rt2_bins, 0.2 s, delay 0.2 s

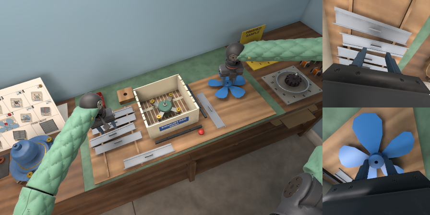R 559 -669 49, 0 0 -100, -74 -67 0, 42. L 854 -55 89, 0 0 -100, 44 90 0, 54. Base. Camera 289 65 879, 45 -38 -81, -75 -65 -11

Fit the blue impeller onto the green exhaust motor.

0 134 142 164 128 128 128 180 128 128 128 128 128 128 130 128 128 128
